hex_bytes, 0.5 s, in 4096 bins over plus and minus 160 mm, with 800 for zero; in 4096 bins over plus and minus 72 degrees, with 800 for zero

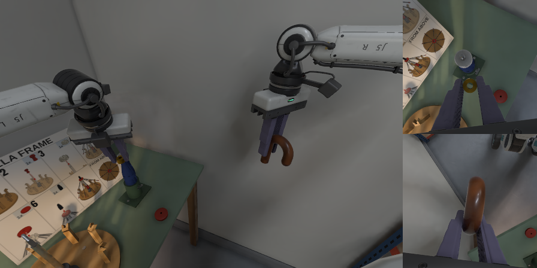R 182 295 368, 0 100 0, -89 0 -46, 22. L -251 354 399, -8 94 32, 97 0 24, 24. Base. Camera 601, 0 56 83, 100 0 0

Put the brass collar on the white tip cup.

800800800800800800FFFAAF79F7DA7548008D0D85800800800
